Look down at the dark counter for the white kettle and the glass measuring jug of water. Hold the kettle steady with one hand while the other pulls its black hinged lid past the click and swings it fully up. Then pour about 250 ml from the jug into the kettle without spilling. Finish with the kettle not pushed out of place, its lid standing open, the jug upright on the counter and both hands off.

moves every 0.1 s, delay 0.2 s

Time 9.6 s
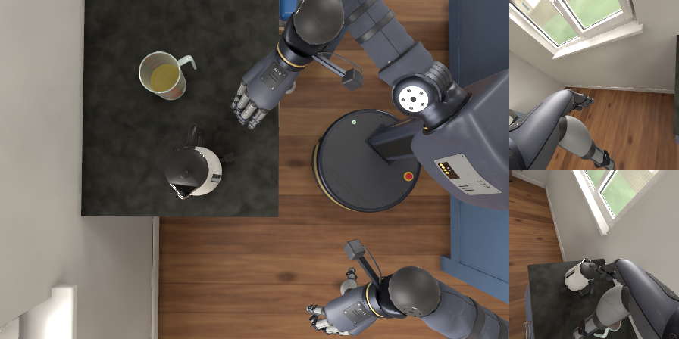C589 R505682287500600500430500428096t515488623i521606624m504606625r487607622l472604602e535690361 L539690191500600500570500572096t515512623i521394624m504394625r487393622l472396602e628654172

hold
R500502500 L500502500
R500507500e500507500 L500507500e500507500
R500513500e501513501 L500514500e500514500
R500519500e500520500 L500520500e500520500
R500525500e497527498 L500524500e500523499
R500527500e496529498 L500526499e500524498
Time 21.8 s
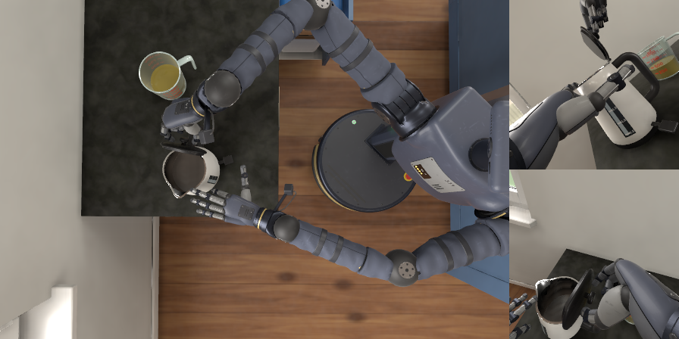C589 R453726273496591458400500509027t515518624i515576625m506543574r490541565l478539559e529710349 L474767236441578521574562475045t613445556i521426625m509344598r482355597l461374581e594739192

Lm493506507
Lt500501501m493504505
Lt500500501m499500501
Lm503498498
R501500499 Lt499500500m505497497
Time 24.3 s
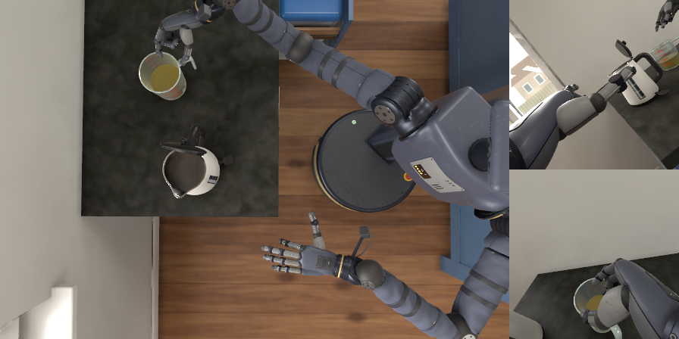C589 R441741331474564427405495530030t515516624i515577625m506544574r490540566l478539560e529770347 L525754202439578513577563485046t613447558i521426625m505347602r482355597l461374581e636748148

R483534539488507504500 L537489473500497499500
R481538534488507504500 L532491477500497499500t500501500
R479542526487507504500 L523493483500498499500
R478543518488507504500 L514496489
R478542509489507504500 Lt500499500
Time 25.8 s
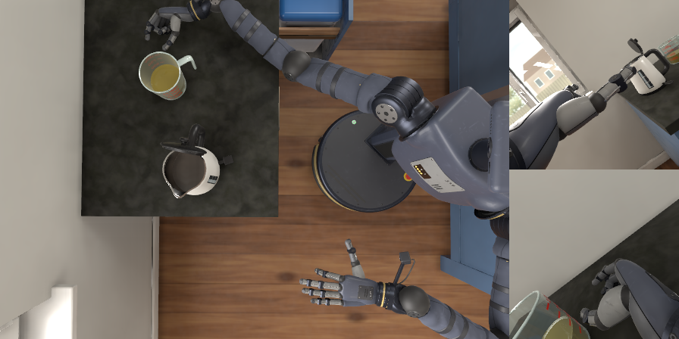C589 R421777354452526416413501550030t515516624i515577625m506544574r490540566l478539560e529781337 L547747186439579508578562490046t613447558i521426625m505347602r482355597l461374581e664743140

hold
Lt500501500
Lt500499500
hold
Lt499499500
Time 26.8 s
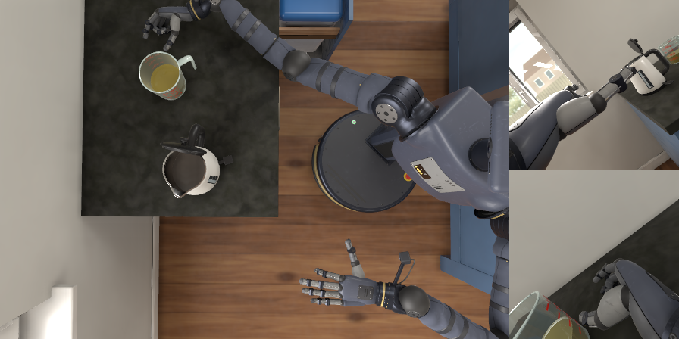C589 R421777354452526416413500550047t515506626i516590624m506546585r490540569l478539561e529780337 L547747186439579508578562490046t613447558i521426625m505347602r482355597l461374581e663743140

Rt499480486i503517489m500553499r499572509l490583502 Lt500501500
Rt500491492r501538492l494558483
Rt500496496m500510495r502515493l499524482
Rt501501501i500500501m500501501r501504499l502502498 Lt500499500
R502500496500499501500t500504504i500496504m500497504r500499503l502497503
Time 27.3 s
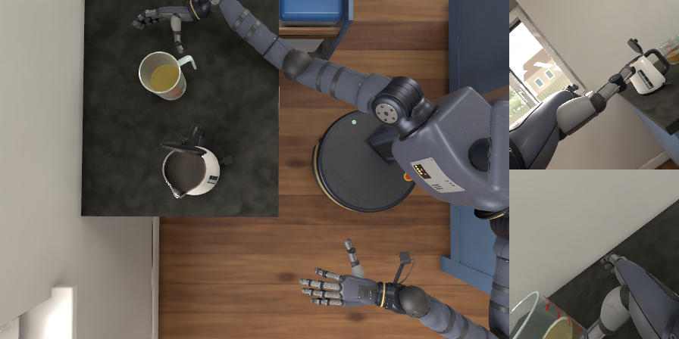C589 R421777354452526416413500550096t514465608i521629607m504625611r487623608l469621588e529780337 L547747186439579508578562490045t613447558i521426625m505347602r482355597l461374581e663743140

R504500489500497501500t500505505m500496504l501497503
R506500481500494500500t500506505i500494505m500495504r500495504l501497503 Lt500501500
R507499476500492500500i500495504l501498502
R508500473500491500500
R508500473500490500500i500499500 Lt500499500
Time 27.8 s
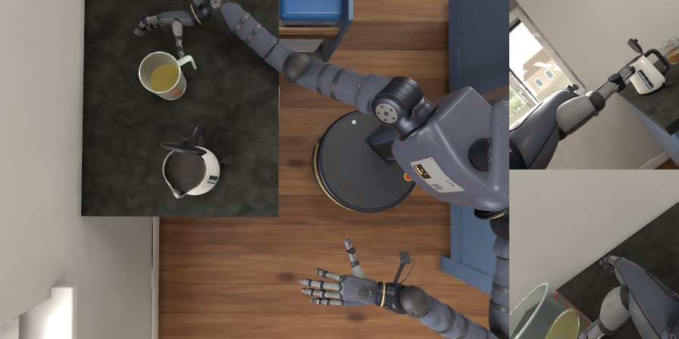C589 R423777348457526414411500545096t515470613i521624612m504623614r487623611l471619590e530782335 L547747186439579508578562490044t613446558i521426625m505347602r482355597l461374581e664743140

R506500475500490500500t500503501i500497502m500498501
R504499477500490500500t500501500i500500501m500500501
R504500478500490500500t500503502i500497502m500498501 Lt500501500
R504500479500491500500t500499499i500501499m500501499
R503500481500493500500m500501499
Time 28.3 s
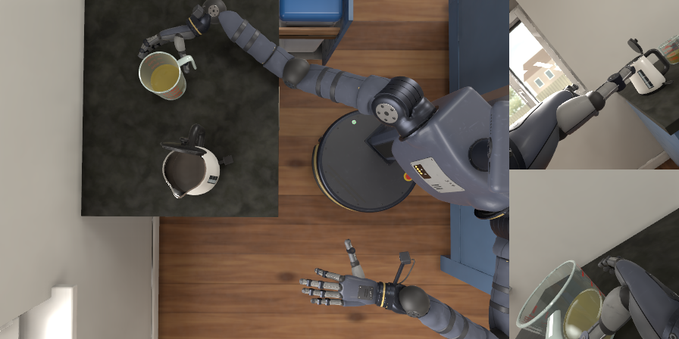C589 R427777334473526407404500528096t515474615i521621615m504621616r488622612l471618591e529784332 L547747186439579508578562490044t613445558i521426625m505347602r482355597l461374581e664743140

R502499483500496500500
R501499489500498500500 Lt500499500
hold
R500500500
Lt500501500
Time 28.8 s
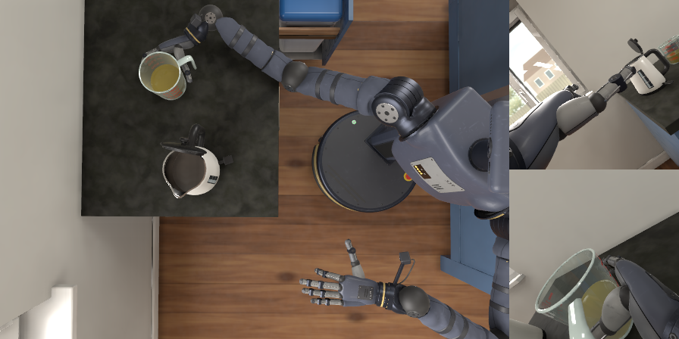C589 R428777326481526405402500519096t514473614i521621614m504622615r488622612l471618591e529785330 L547747186439579508578562490045t613446558i521426625m505347602r482355597l461374581e664743140

Rt502499500i502496503m500496504r499497503l497499502
Rt504502503m500494504r499492505l497496504
Rt505511507i501488505m500489503r499488505l497496504 Lt500499500
Rt505513507i501488505m499488503r498488504l497491507
Rt498518507i500488504m499488503r499488504l496490507
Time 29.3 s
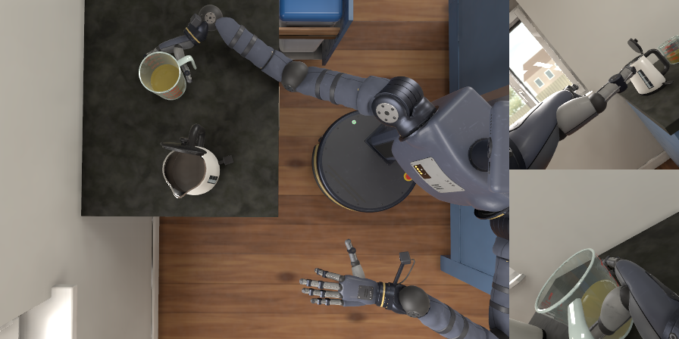C589 R428777326481526405402500519096t517474616i522618617m504617619r487617616l469616594e529785330 L547747186439579508578562490046t613447558i521426625m505347602r482355597l461374581e664743140

Rt494527507i500488503m499491503r500488503l497490507 Lt500501500
Rt493529506i500488503m500491502r501488502l500490506
Rt490528505i500488503m500489502r501488502l502490505
Rt485528504r500488502l503490504
Rt481530502l503490504 Lt500499500
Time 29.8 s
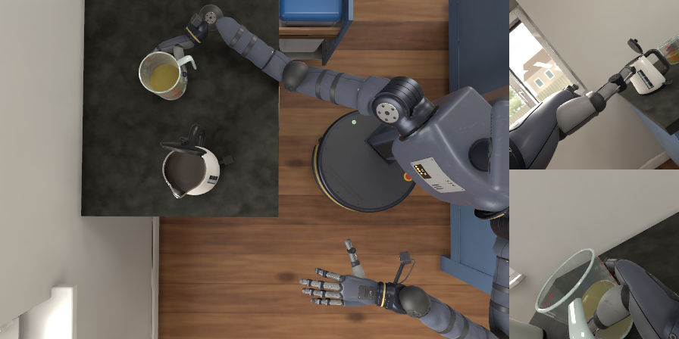C589 R428776326481526405402500519096t515487622i523607620m503607622r486604620l465601604e529785330 L547747186439579508578562490045t613447558i521426625m505347602r482355597l461374581e663743140

Rt482532502m501490501l503490503
Rt484533503m501491501l503490503
Lt500500501
Rt502529506 Lt500501500
R500499499t504529507e501498501 L500497500e500495500
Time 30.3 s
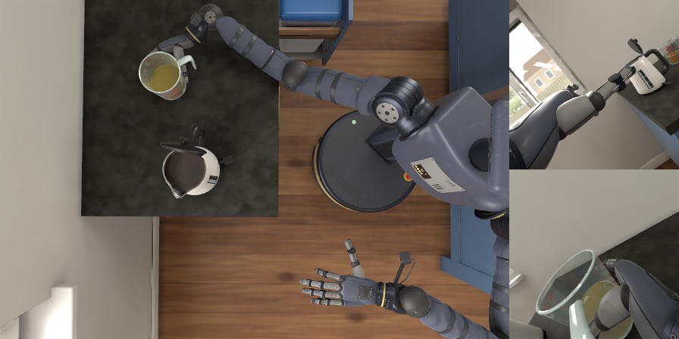C589 R428776326481527405402501520096t505486621i522607621m502606622r484603620l467594607e528785330 L547747186439579508578562490045t613446558i521426625m505347602r482355597l461374581e664743140

R500491499t506529507e501491501 L500489500t501501499e500488500
R500481499499500501500e500483500 L500481500t500501500e500481500
R501471500t504530507m501492501r501490501e499478500 L501475499t500499500e500477500
R502466500t502530507l503493502e499476501 L503473499t499500500e500476500
R503470500e499477501 L503476499t499499500e500478500
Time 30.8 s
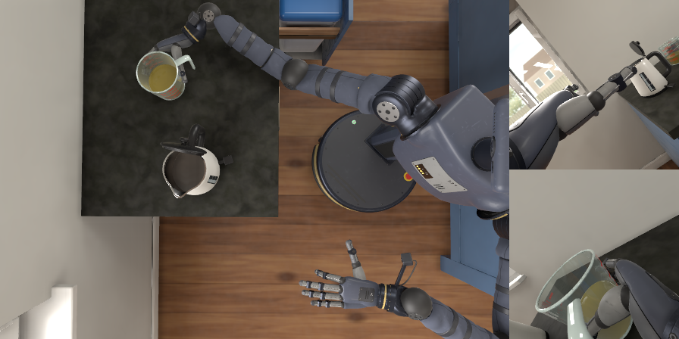C589 R428772326482526405402501519096t509484621i522607621m502606622r484602620l467593607e529781330 L546742186439579508578562490046t614447558i521426625m505347602r482355597l461374581e664738140

R502478501e500479500 L502482500t499500500e500481500
R501489501e501485500 L501491500500499500500t499499500e501488500
Lt499498500
hold
hold
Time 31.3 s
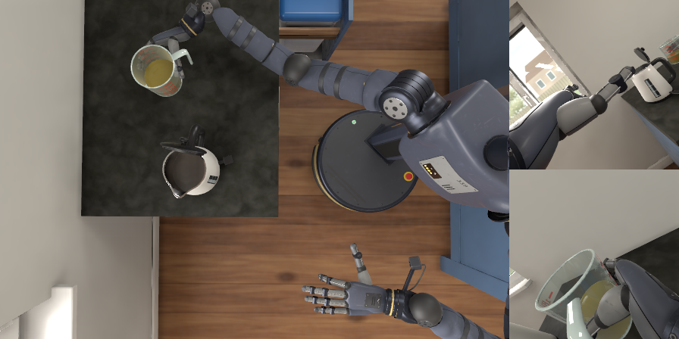C589 R428762326482526405402500519096t510485621i522607621m502606622r484602620l468593607e529770330 L546732186439579508578562490045t612446558i521426625m505347602r482355597l461374581e664727140

Lt501500499
hold
R505496499 Lt501501499
R509496497499500499500 Lt501501498
R517496494499500498500 Lt501501499
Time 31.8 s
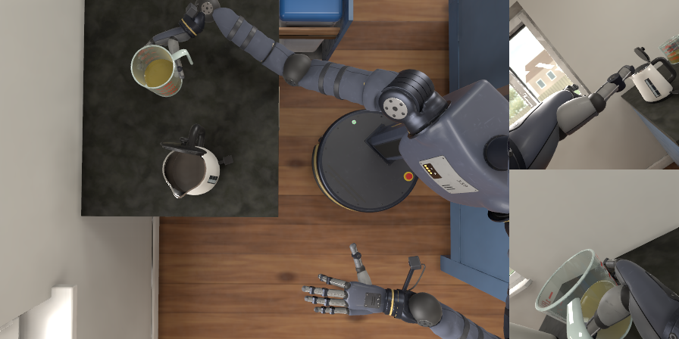C589 R428762326481526405402500519096t510485621i522607621m502606622r484602620l468593607e529770330 L546732186439579508578562490043t613445557i521426625m505347602r482355597l461374581e664727140

R524494491499499497500
R532494488498499496500
R538493485497499496500 Lt500501502
R541493483497499495500
R542492482497498494500
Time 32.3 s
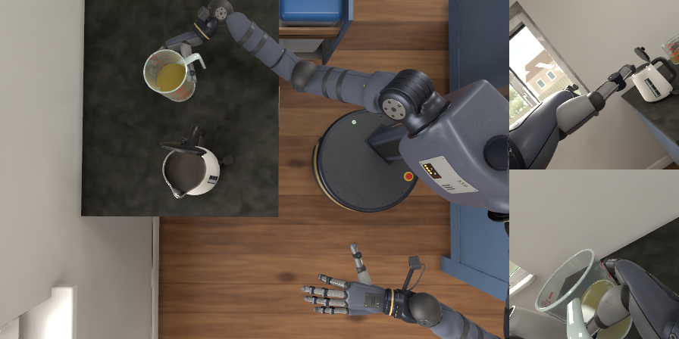C589 R440761322483525405402506519096t510485621i522607621m502606622r484602620l468593607e535778328 L546732186439579508578562490045t614446556i521426625m505347602r482355597l461374581e663727140

R543492481498498494500 Lt500501500
R542493479498498494500
R541494476498498494500
R539494474498498494500
R536494471498498494500e517513484 Lt499499501
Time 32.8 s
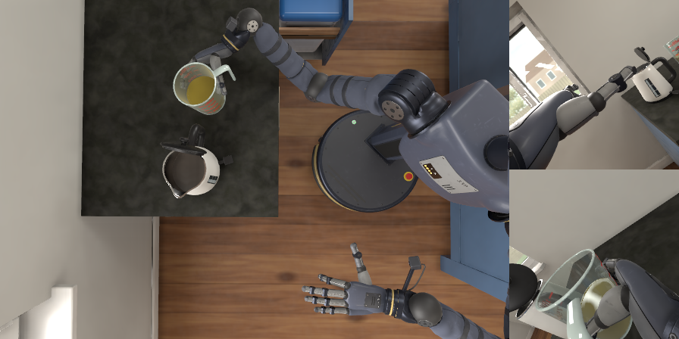C589 R462758312487523404403517517096t510485621i522607621m502606622r484602620l468593607e547790323 L546732186439579508578562490046t614447557i521426625m505347602r482355597l461374581e663727140

R533495468498498494500e515511483
R530495464499498494500e513510484
R528495462499498494500e512509485 Lt499498500
R524494460499498494500e509507484
R521494459500499494500e507506483
